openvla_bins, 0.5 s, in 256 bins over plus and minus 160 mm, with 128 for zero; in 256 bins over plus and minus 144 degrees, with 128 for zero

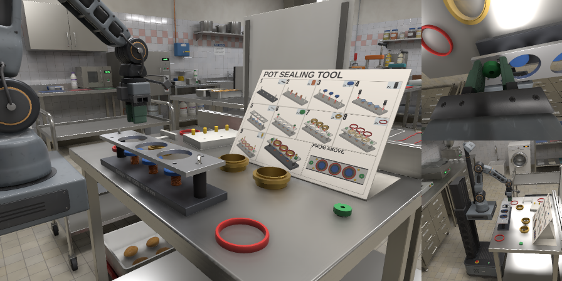R -218 -66 847, 2 97 24, 63 18 -75, 30. Base. Camera 273, -1 -97 -24

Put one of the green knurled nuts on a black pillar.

95 124 117 128 128 128 54 128 128 128
